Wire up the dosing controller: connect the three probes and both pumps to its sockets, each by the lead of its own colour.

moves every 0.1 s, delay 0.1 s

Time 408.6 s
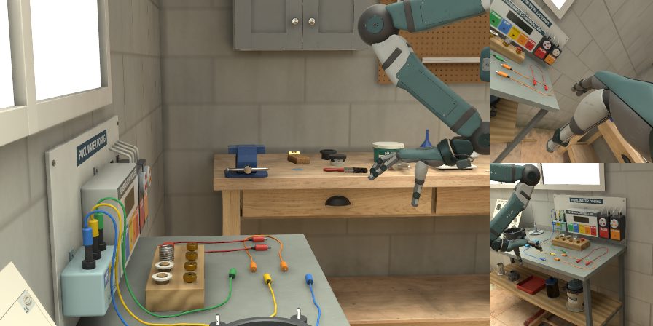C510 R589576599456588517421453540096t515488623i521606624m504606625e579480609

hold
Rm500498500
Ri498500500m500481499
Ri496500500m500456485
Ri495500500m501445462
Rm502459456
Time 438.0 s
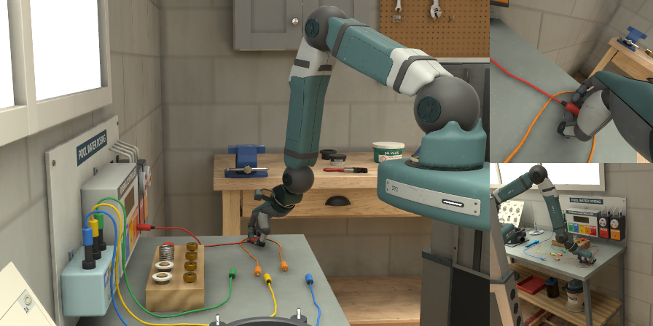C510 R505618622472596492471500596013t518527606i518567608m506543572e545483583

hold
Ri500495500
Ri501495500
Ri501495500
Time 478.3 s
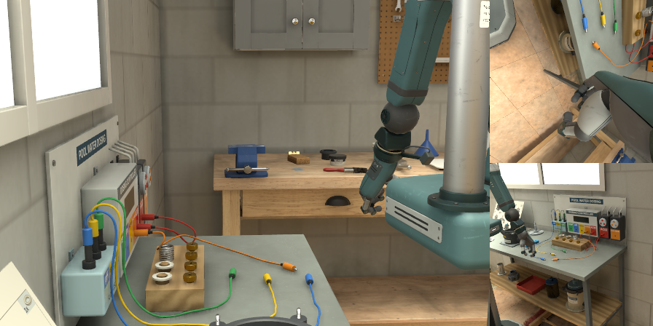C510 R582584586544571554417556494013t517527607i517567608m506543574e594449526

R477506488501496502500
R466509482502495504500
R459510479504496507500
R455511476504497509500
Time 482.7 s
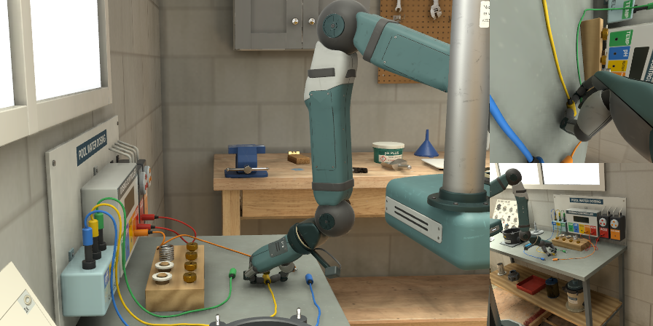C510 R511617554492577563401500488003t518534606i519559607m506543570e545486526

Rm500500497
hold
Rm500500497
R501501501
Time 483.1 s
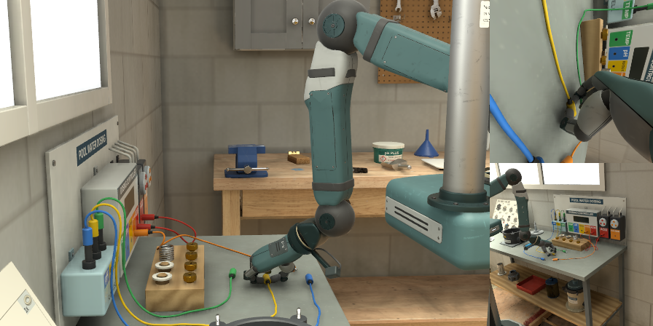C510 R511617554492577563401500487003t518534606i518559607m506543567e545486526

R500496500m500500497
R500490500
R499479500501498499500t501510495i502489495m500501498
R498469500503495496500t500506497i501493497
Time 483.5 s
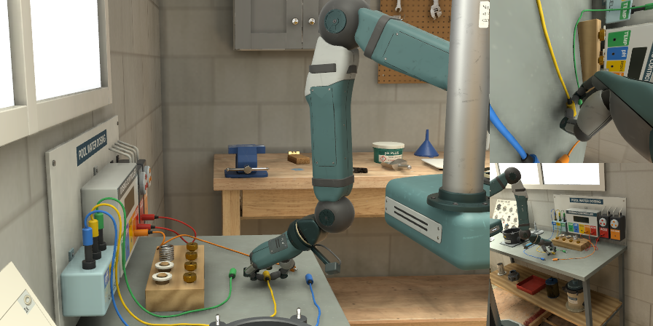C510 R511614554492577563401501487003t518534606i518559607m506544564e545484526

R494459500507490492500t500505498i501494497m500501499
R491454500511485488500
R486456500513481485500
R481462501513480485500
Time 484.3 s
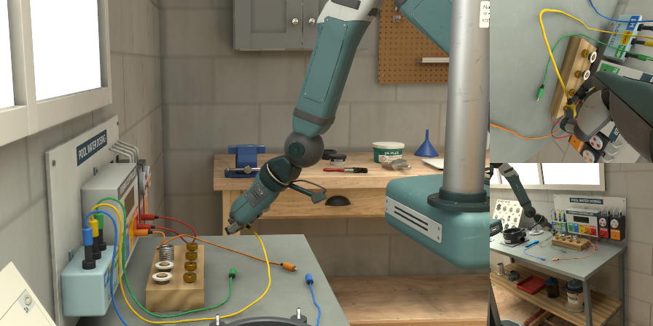C510 R497585555481559579424542451004t518533606i518559608m506545563e559459512

R466495503512478487500t501511495i502489494
R464497503512477487500t501512494i502488493
R464499503512477488500
R463500503512477488500
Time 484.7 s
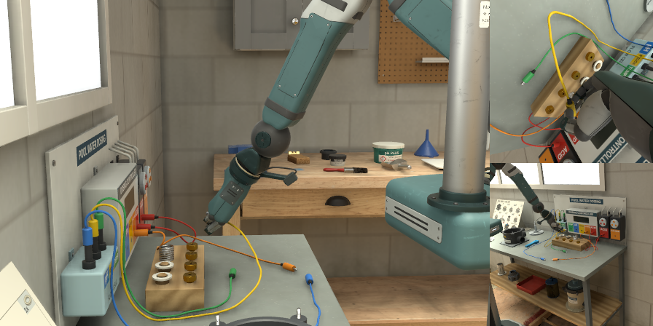C510 R481582556466550580452564440004t518533606i518559608m506545563e555462511

R462502503511477488500
R460504503511476488500
R458509504511476489500
R457513504510477490500
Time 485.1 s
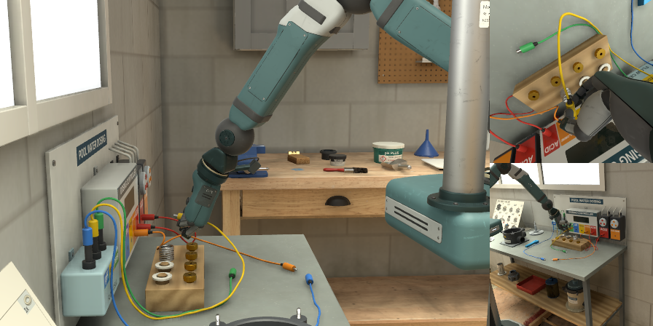C510 R464584558448545573486579441004t518533606i518559608m506545563e548469511

R461516503507482492500
R467517502505487495500
R476515501503493498500
R485511500501497500500t500510495i502489494
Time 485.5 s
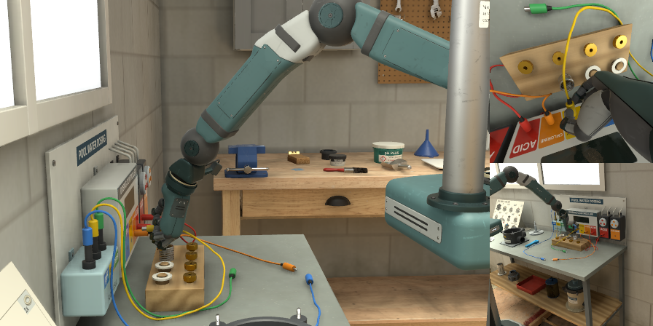C510 R448590559436544563508585448004t518533606i518559608m506545563e540482513

R493506500t500509496i502491495
Rt500505498i501494497
R500499500500500500500
hold
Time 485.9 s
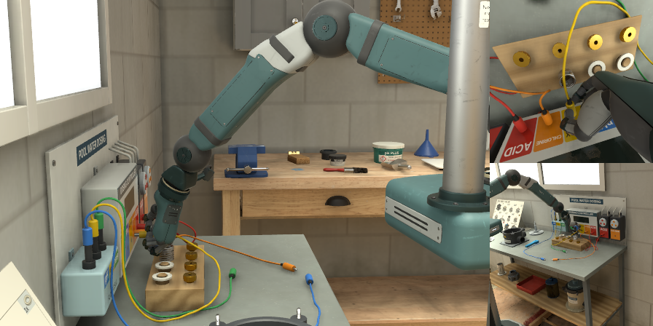C510 R446593559435544562508585449004t517533606i518559608m506545563e537487513

hold
R500502499501500503500
R501504499503499506500
R501504499504499507500
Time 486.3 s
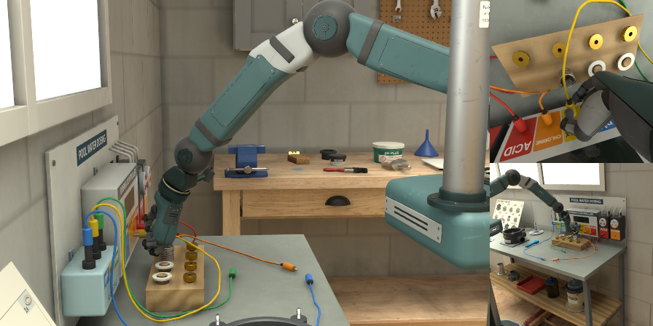C510 R446593559435543563507586449004t517533606i518559608m506545563e537487513

R500503499503499507500
R499504499
R498504499
R497503500
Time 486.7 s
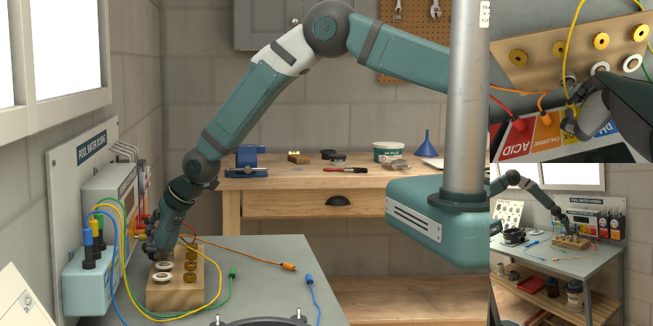C510 R445594558431534563500588453004t517533606i518559608m506545563e537487513

R497502500
R497501500
R496501500
R496500500
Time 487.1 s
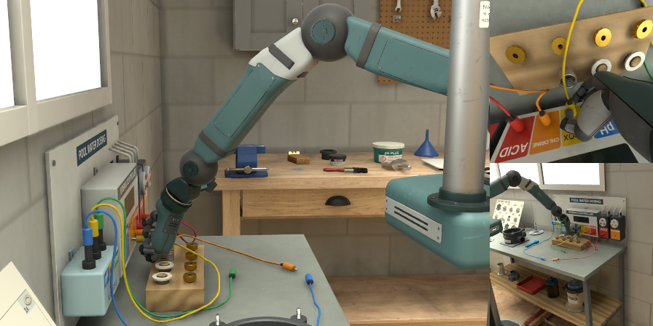C510 R444595558431534563500588453004t517533606i518559608m506545563e536489513

R495499500500499499500
R495498500t500507497i502493496
Rt500508496i502492495
R499499500t500510496i502490495
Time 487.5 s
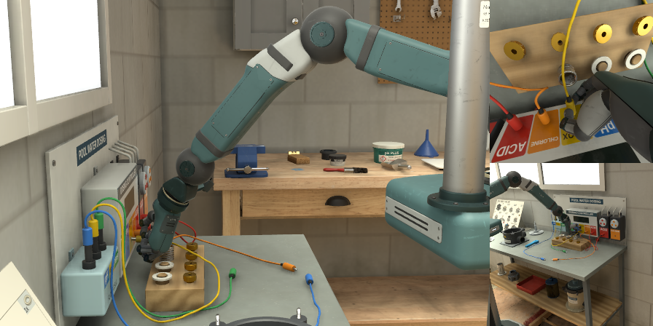C510 R442595558430535563502588452004t518533606i519558607m506545563e536490513

Rt500511495i501490495
Rt500512494i501489494
hold
R502499500
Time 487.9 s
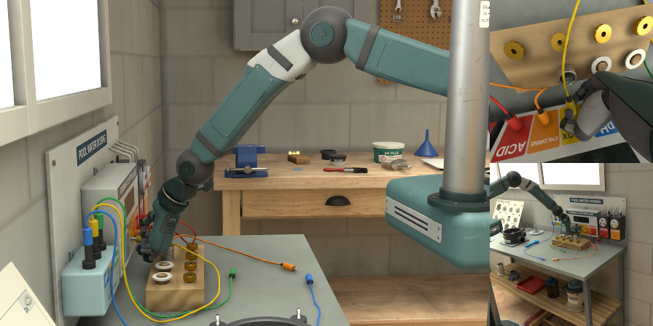C510 R442595558430535563502588452003t518533606i518558607m506545563e536490513

R506499500
R508500501500501501500t500510494i502490494
R508500501t500506497i501493497
Rt500505497i501495497
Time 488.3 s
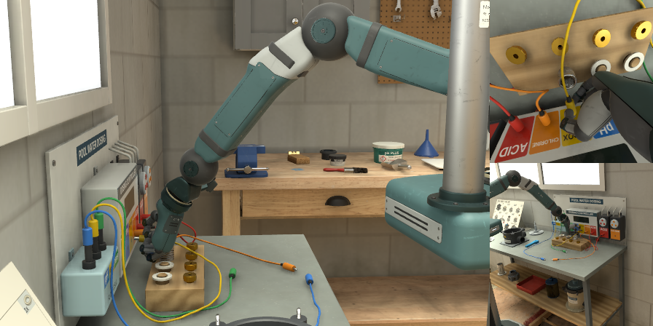C510 R445595558431534563500588453003t517533606i518558607m506545563e536489513

R502500500
Rt500505498
hold
R500500501
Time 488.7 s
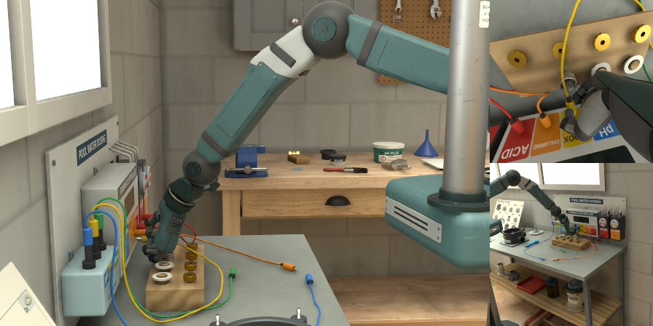C510 R445595558431534563500588453004t517533606i518559607m506545563e537488513

R495500501498501498500
R491500501496502496500
R491500500497502497500
R494500500
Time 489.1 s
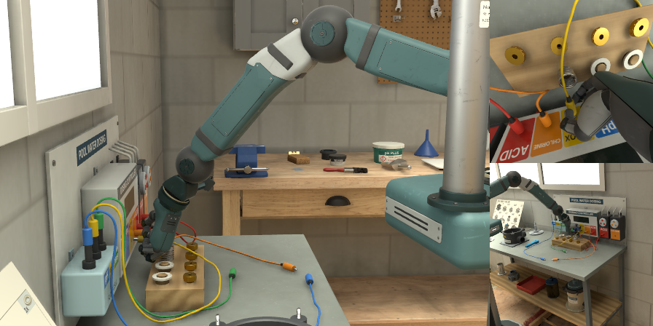C510 R443596559433539564502586450004t517533606i518559607m506545563e536490513

R496499500500500499500
R495498500500499498500t500505497i501494497
Rt500507497i501493497
R498499500500500500500t500508496i502491496
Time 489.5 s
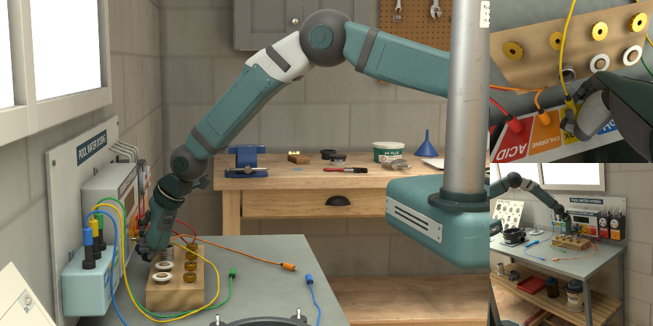C510 R442595559434541563504586449004t518533606i518559607m506545563e535491513

R499499500t500509496i502490495
Rt500511495i502489494
Rt500512494i502488493
hold
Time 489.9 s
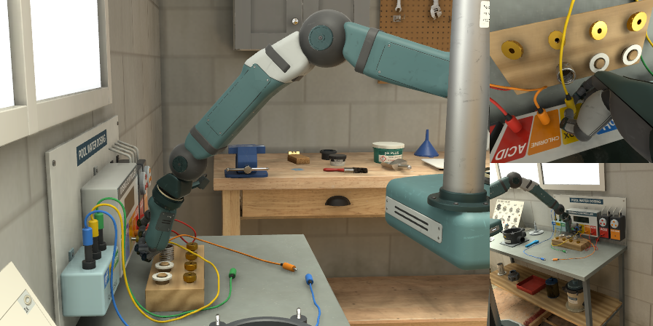C510 R442595558434540563504586449003t518533606i518559607m506545563e535491513

hold
R502500501
R505500501
R508500501500501501500t500510495i502490494
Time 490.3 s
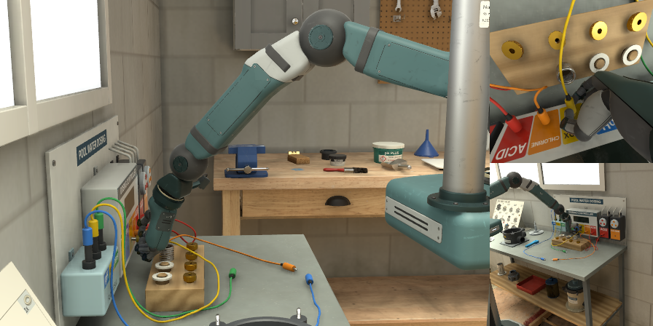C510 R442595558434540563504586449003t518534606i519559607m506545563e535491513

R508500501t500506497i501493497
R506500501t500504498i501495497
hold
hold
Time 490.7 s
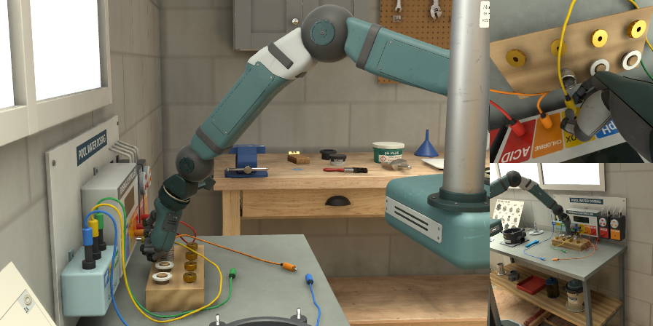C510 R445595559434539564503586449003t517534606i519559607m506545563e536489513

hold
R495498499497503498500
R491497499494506497500
R491498499495505498500
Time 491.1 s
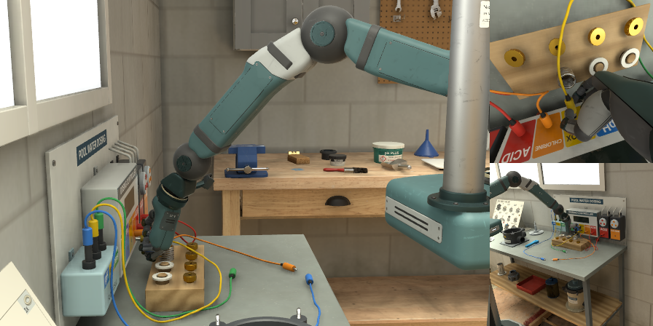C510 R443595559436542564503585447003t517534606i519559607m506545563e536490513

R494500500498502499500
R496500500499500499500
R495498500500499499500t500505498i501494498
Rt500506497i501493497
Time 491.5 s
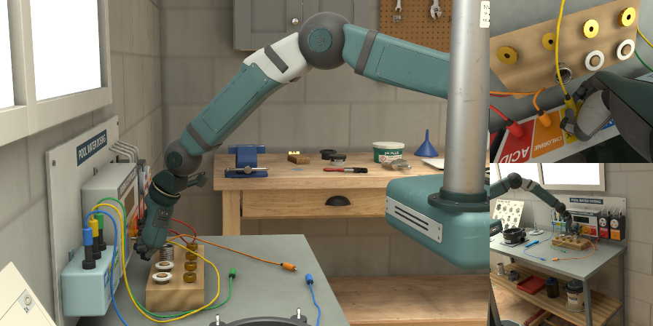C510 R442595559440546565503583444003t518534606i519559607m506545563e535492513

Rt500508497i501492496
Rt500509496i501491495
Rt500510496i501490495
Rt501511495i502489494
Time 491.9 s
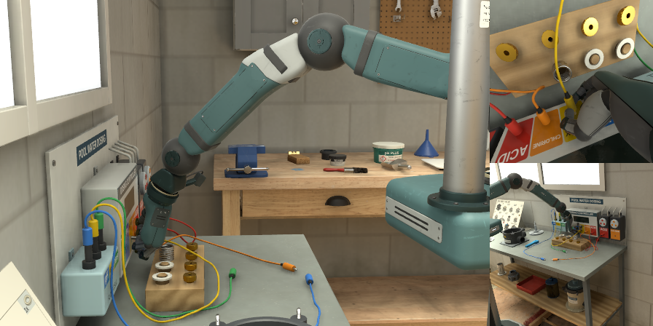C510 R441595558439546565503583444003t518534606i518558607m506545563e535493513

hold
hold
hold
hold
hold
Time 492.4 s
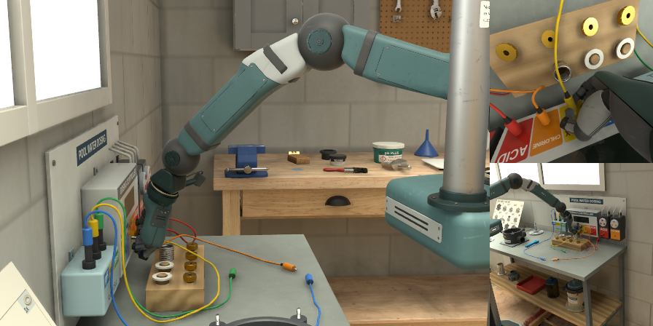C510 R441595558439546565503583444002t518534606i518558607m506545563e535493513

R497499501500499499500
R496499501t501518490i504483489m500500501
Rt503526483i506476482
R497500500t503526483i506476481
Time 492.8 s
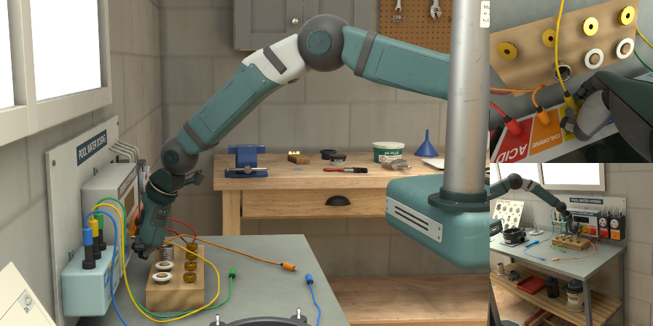C510 R440595558439547564505583444002t518535605i519558607m506545563e534493513

Rt503526483i506475481
Rm500500499
hold
R500501501
R502501501500501501500
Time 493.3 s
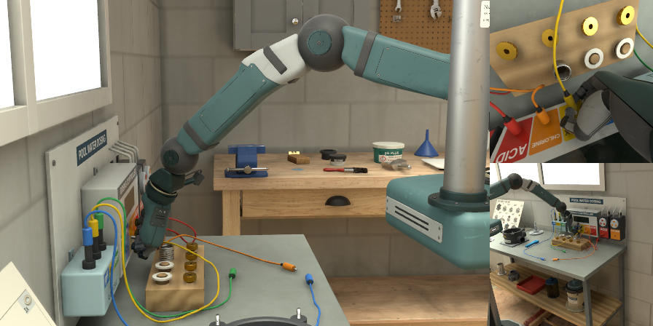C510 R440595558439547564505583444001t519536605i519558607m506545563e534493513

R505502501
R507501501500501501500t503524485
R507500501t502521488i505478484m500501499
R507501501t501517491i504481487m500501498
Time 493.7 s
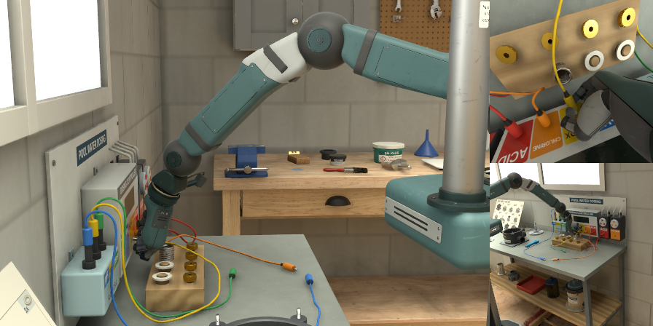C510 R441595558439546565503583444001t518536605i518558607m506545563e535492513

R504501501500500501500t501513494i503484490
Rt502511495i503486491
R501500500500500500500m500500501
hold
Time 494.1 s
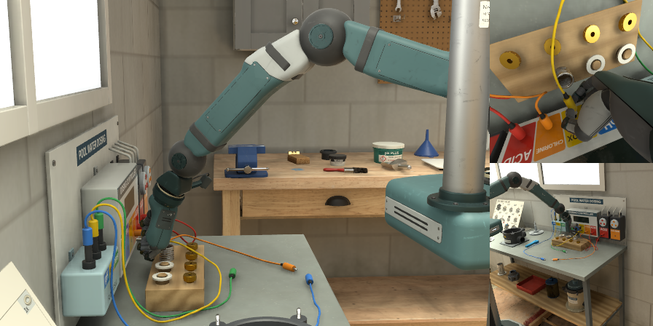C510 R444596559439545565502583444002t516535606i519558608m506546561e535491513

hold
R498500500498502498500
R497500500495505496500
R496501500494506494500
